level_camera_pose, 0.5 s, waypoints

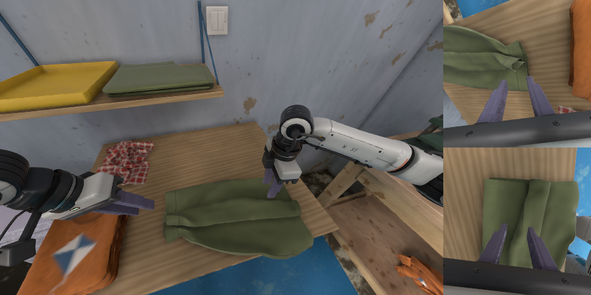R 160 437 272, 0 100 0, 6 0 -100, 42. L -216 392 181, 34 90 27, -91 38 -14, 40. Base. Head -6 43. Camera 1376, 0 68 73, 100 0 0
R540609318500600500506500400042 L446598295534590527409538486040 B500500500 E500500

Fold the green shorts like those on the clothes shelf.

R542610317500600500505500400042 L455600299524595522421532448040
